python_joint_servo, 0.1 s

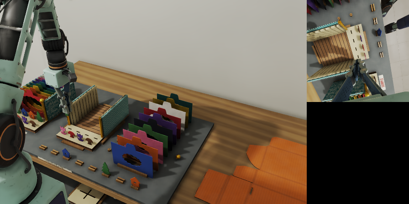R joints -15 43 17 101 -18 39 133, 476 240 933, 1 0 -100, -100 0 -1, 2. Torso joints 446. Base. Camera -228 -503 1620, 73 38 -56, 46 -89 0
arm.servo_j([-0.268, 0.744, 0.298, 1.761, -0.321, 0.678, 2.318])
arm.gripper.move(0.002)
torso.move(0.446)
base.move(0.000, 0.000, 0.000)

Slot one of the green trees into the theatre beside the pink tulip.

arm.servo_j([-0.298, 0.822, 0.257, 1.758, -0.340, 0.594, 2.335])
arm.gripper.move(0.000)
